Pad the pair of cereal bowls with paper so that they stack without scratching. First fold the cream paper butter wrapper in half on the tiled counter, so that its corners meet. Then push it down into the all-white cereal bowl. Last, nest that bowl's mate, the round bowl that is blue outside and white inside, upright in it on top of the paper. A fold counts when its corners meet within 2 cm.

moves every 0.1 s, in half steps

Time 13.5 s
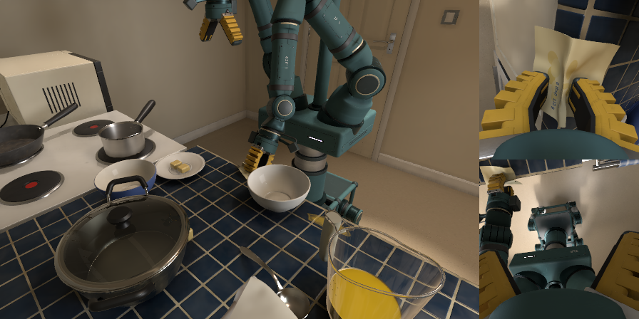C531 R485530460500600500429500570087e507477541 L508613420460582460442443441032e541496474

L498510499491500509500
L502508501491500509500
L503498502490500507500
L502486501490500507500
L500476500491500509500
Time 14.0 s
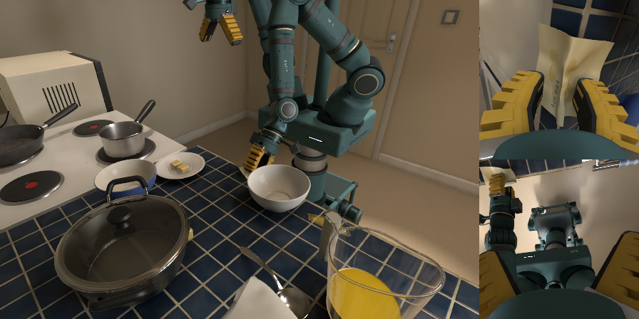C531 R485530460500600500429500570087e507477541 L508612421454576453447435446033e536500480

L503470502493500507500
L502474504495500507500
L502484501497500505500e505496518
L501494498e498502513
L500498500e498502506
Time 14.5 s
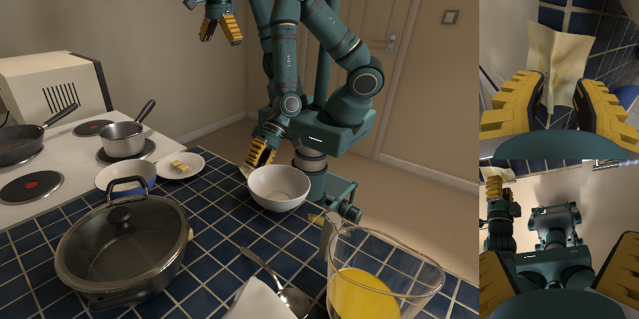C531 R485530460500600500429500570087e507477541 L509608421451572451450431449033e538498485

Le499500502
hold
L498502499
L499510494497500500500
L501520491
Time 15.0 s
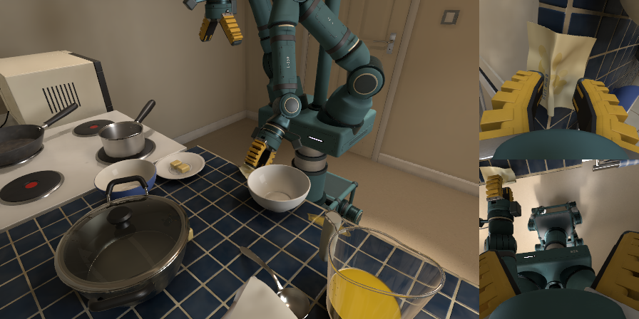C531 R485530460500600500429500570087e507477541 L508608421451572450450430449033e537499485

L502526490499500502500
L501528491
L501524496499500502500
L501518498499500502487
L497508498
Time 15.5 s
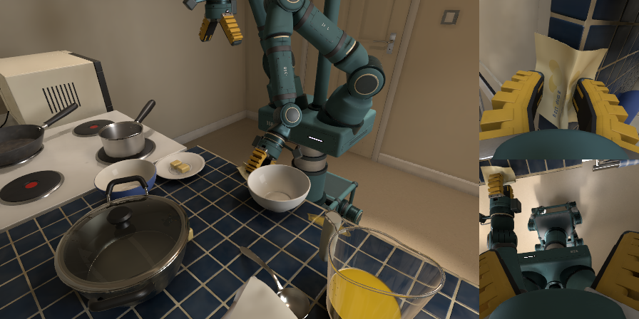C531 R485530460500600500429500570087e507477541 L509615419450570449451429450033e532505482

L495498494500500500477
L495494494
L495494494501500498467
L498498499501500498500
hold
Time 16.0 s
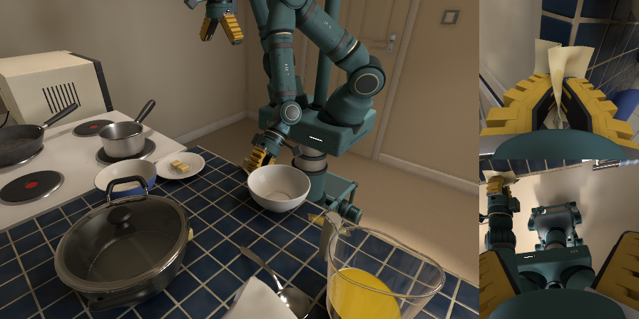C531 R486530460500600500429500570087e507477541 L508612418450570449451429450001e533503482

L496508495
L498506499
L500504500
L502500501
L505492503499500502500
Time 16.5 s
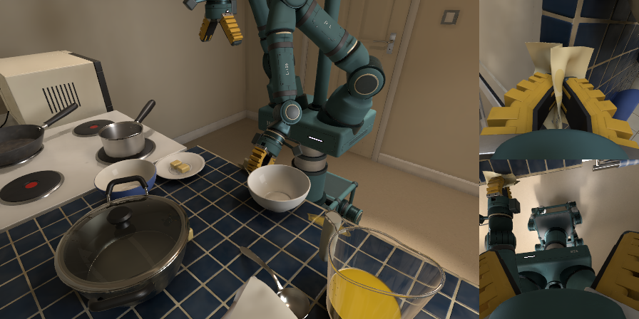C531 R485530460500600500429500570087e507477541 L508612419450570449451429450000e534503482

L509480509496500502500
L510470510495500504500e518482527
L509464509494500505500e519480528
L502460504491500509500e519482525
L493456495490500510500e515486523
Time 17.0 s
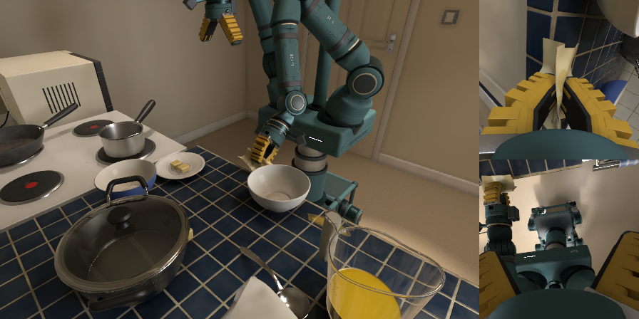C531 R485530460500600500429500570087e507477541 L510603420446564446455423454000e538498488

L483462483490500510500
L472470470490500510500
L465486463491500509500
L463498462494500505500
L469502468e482520487
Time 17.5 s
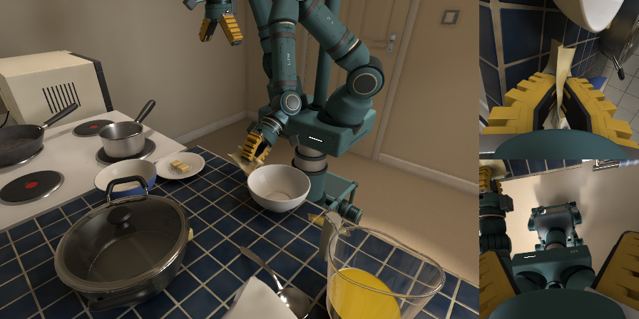C531 R485530460500600500429500570087e507477541 L502598412442557441460418460000e537499487

L476502475499500502500e486516492
L486502488499500502500e492508494
Le498502496
hold
hold
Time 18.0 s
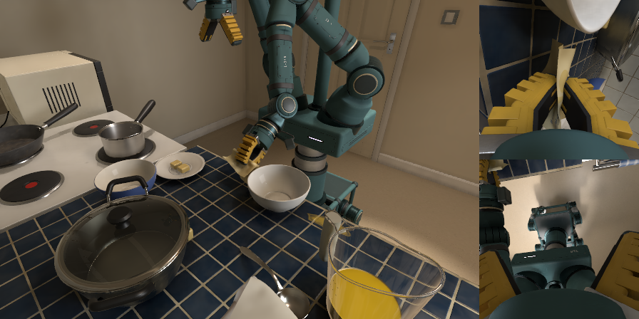C531 R485530460500600500429500570087e507477541 L500599410441556441461417460000e535501485

hold
L501500498
hold
hold
hold
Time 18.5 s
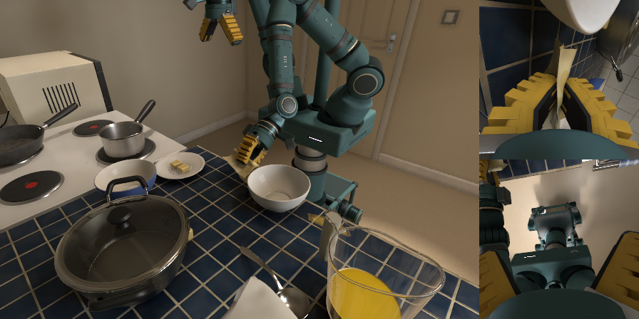C531 R485530460500600500429500570087e507477541 L500598410441556441461417460000e536501485

hold
hold
hold
hold
hold
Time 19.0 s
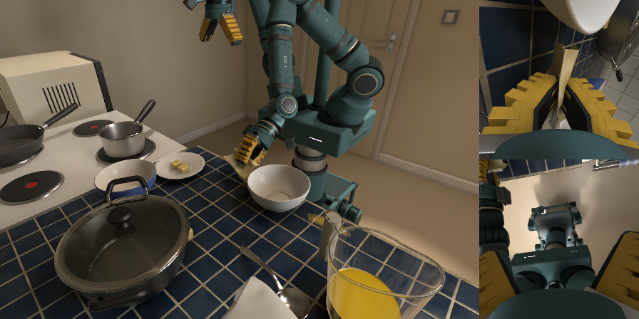C531 R485530460500600500429500570087e507477541 L500598410441556441461417460000e536501485

hold
hold
hold
hold
hold
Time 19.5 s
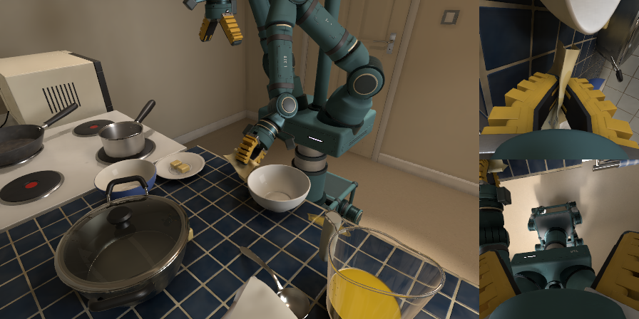C531 R485530460500600500429500570087e507477541 L500599410442556441461417460000e536501485

hold
hold
hold
hold
hold
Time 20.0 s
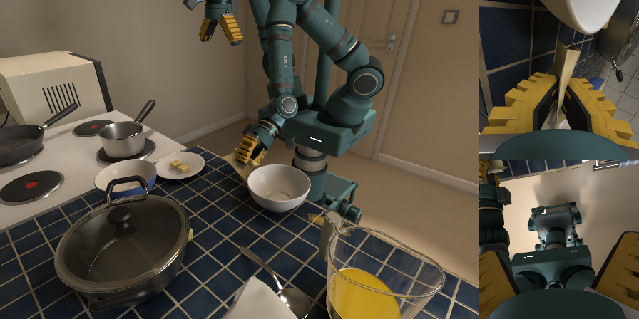C531 R485530460500600500429500570087e507477541 L500599410442556441461417460000e536501485

hold
hold
hold
hold
hold
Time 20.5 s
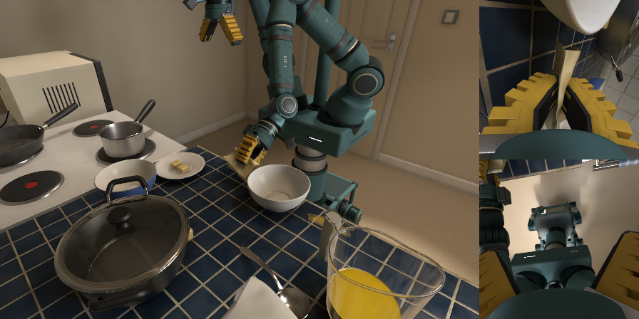C531 R485530460500600500429500570087e507477541 L500599410442556441461417460000e536501485

hold
hold
hold
hold
hold
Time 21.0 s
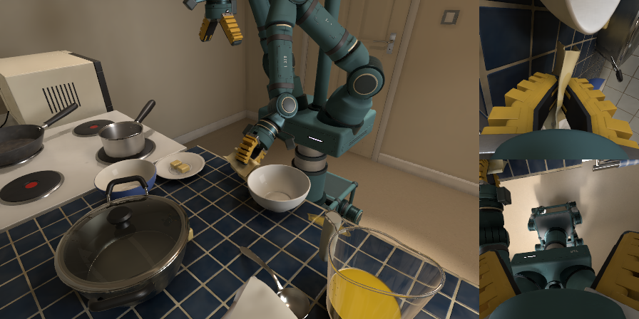C531 R485530460500600500429500570087e507477541 L500599410441556441461417460000e536501485

hold
hold
hold
hold
hold
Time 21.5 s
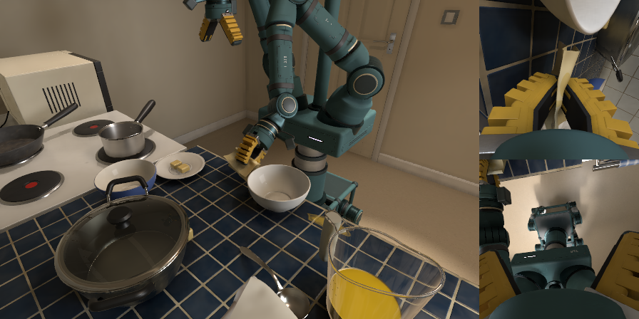C531 R485530460500600500429500570087e507477541 L500599410441556441461417460000e536501485

hold
hold
hold
hold
hold
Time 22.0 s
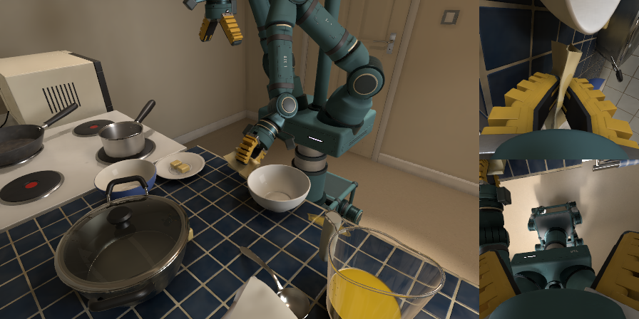C531 R485530460500600500429500570087e507477541 L500599410442556441461417460000e536501485

hold
hold
hold
hold
hold
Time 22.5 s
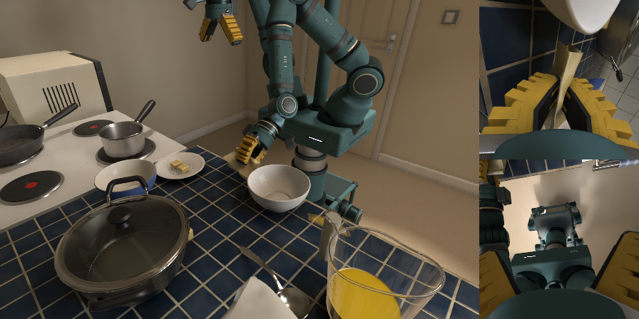C531 R485530460500600500429500570087e507477541 L500599410441556441461417460000e536501485

hold
hold
hold
hold
hold
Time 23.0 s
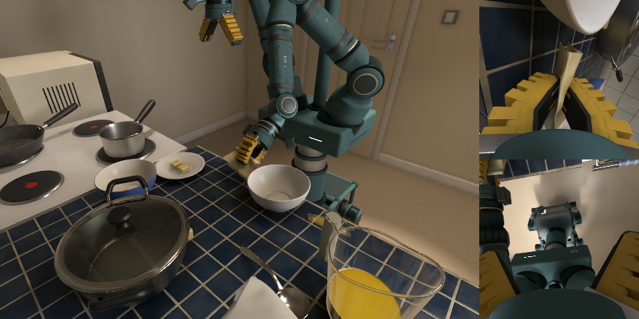C531 R485530460500600500429500570087e507477541 L500599410441556441461417460000e536501485

hold
hold
hold
L503512502496500502500
L507524507495500504500
